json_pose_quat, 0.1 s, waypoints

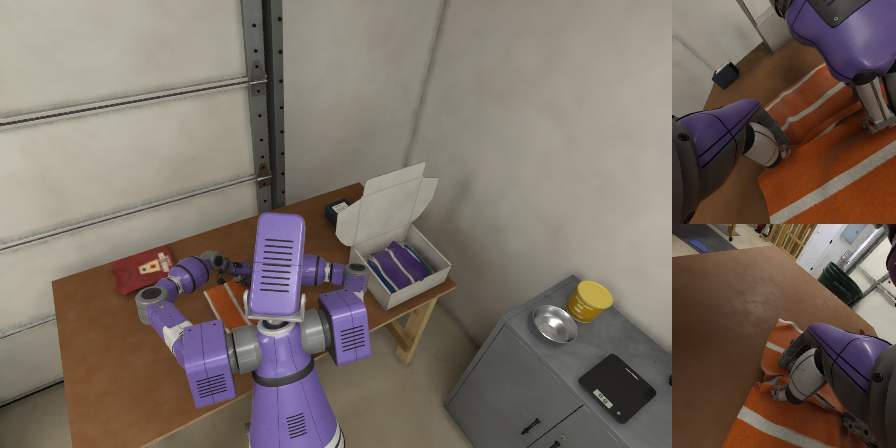R 412 12 18, 0 -1 -100, -20 98 -1, 32, tips 15 24 124, 21 70 125, 4 70 126, -13 71 122. L 549 41 19, 0 0 -100, -20 98 0, 0, tips 16 -49 121, 19 -58 125, 4 -51 123, -13 -51 121. Base. Camera -488 106 1390, 65 -28 -70, -32 -94 8
{"right": {"position": [0.412, 0.012, 0.018], "rotation": [0.000, 0.099, -0.995, 0.003], "gripper": 0.032, "thumb": [0.015, 0.024, 0.124], "index": [0.021, 0.070, 0.125], "middle": [0.004, 0.070, 0.126], "ring": [-0.013, 0.071, 0.122]}, "left": {"position": [0.549, 0.041, 0.019], "rotation": [0.001, -0.102, 0.995, -0.001], "gripper": 0.000, "thumb": [0.016, -0.049, 0.121], "index": [0.019, -0.058, 0.125], "middle": [0.004, -0.051, 0.123], "ring": [-0.013, -0.051, 0.121]}, "base": [0.000, 0.000, 0.000]}

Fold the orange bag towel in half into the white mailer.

{"right": {"position": [0.412, 0.012, 0.012], "rotation": [0.002, 0.099, -0.995, 0.005], "thumb": [0.015, 0.023, 0.124], "index": [0.021, 0.070, 0.126], "middle": [0.003, 0.070, 0.126]}, "left": {"position": [0.549, 0.040, 0.019], "rotation": [0.002, -0.103, 0.995, 0.000], "thumb": [0.020, -0.076, 0.104], "index": [0.020, -0.035, 0.115], "middle": [0.005, -0.045, 0.120], "ring": [-0.013, -0.052, 0.121]}}
